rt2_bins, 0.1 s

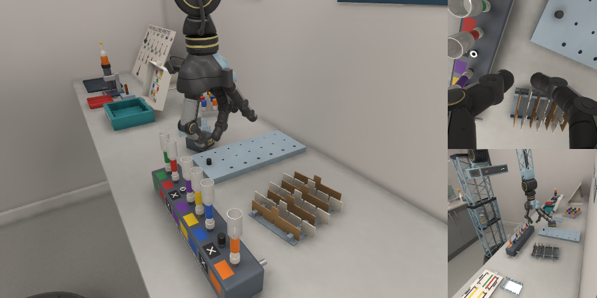R 608 -84 159, 3 1 -100, 91 40 3, 20, tips 0 -23 176, 30 125 157, 0 21 178, -30 119 162. Base. Camera 405 -584 434, 37 78 -50, 90 -44 -2

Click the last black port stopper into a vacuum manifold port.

0 133 143 117 128 128 128 221 128 128 128 128 128 128 128 128 128 128 128 128 128 128 128
